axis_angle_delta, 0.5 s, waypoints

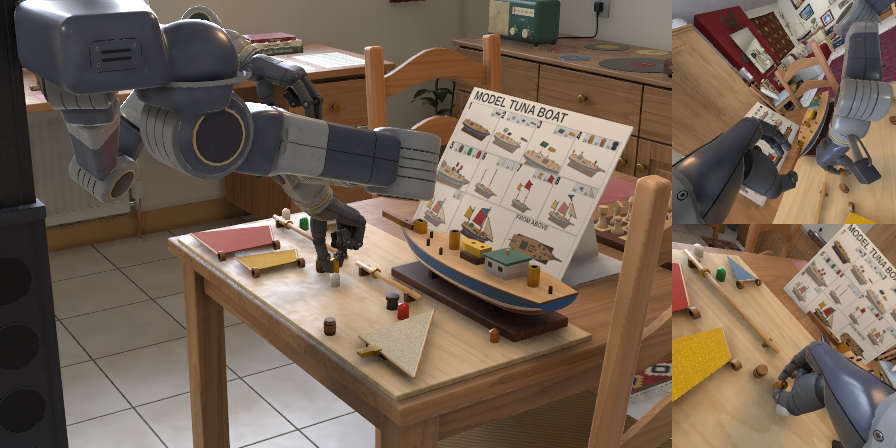R 470 130 40, 0 0 -100, 97 26 0, 3, tips 15 34 124, 16 61 125, 7 44 67, -10 41 60, -22 41 54. L 454 219 264, 22 -26 -94, -60 72 -34, 30, tips 15 -24 124, 24 -70 125, 7 -70 126, -10 -40 66, -21 -39 59. Base. Camera -359 -1230 651, 50 81 -32, 85 -52 -1

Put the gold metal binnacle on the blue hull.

right position: 2.1 -9.1 3.2; rotation: -0.03 -0.01 1.00 3.1; gripper: 0.0; thumb: 0.1 0.7 -0.2; index: 0.1 -0.5 -0.1; middle: 0.0 0.0 0.0; ring: 0.0 0.0 0.0; little: 0.0 0.0 -0.1
left position: 0.0 0.0 0.0; gripper: 3.0; thumb: 0.0 -0.1 0.0; index: 0.0 0.0 0.0; middle: 0.0 0.0 0.0; ring: 0.0 0.0 0.0; little: 0.0 0.0 0.0
base: 0.0 0.0 0.0
